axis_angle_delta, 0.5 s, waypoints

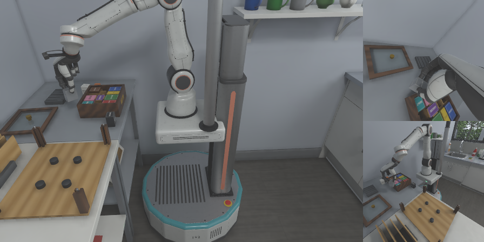R 594 -12 941, 1 1 -100, 68 -74 0, 28, tips 22 42 176, 33 91 177, 9 91 177, -14 58 82, -30 58 74. Base. Camera 100 1063 1441, -3 -83 -55, -100 5 -1

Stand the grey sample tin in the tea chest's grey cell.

position: -5.8 -10.7 -1.0; rotation: -0.02 0.03 -1.00 38.6; gripper: 1.3; thumb: 0.1 1.9 -0.5; index: -0.1 -0.9 -0.2; middle: -0.1 -1.0 -0.4; ring: -0.1 0.1 -0.2; little: 0.0 0.1 -0.2
base: 0.0 0.0 0.0
